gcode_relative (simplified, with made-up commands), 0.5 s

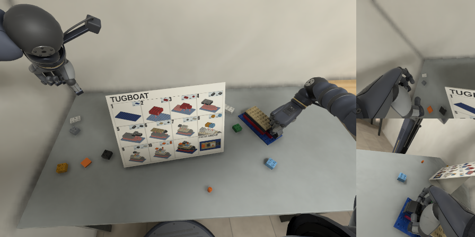R 462 -488 50, -2 0 -100, -39 92 0, 16, tips 17 25 106, 17 68 108, 6 45 63, -10 43 56, -22 42 51. L 516 233 343, 0 0 -100, -77 -63 0, 22, tips 16 -21 107, 17 -73 107, 6 -44 74, -10 -40 66, -21 -39 60. Base. Camera 124 -10 665, 60 -8 -79, -13 -99 0

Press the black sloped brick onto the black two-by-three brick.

T1 G91 G1 X-0.6 Y-1.9 Z-1.0 A0.0 B0.0 C0.0 S0.8
T2 G91 G1 X0.0 Y0.0 Z0.0 A0.0 B0.0 C0.0 S22.8
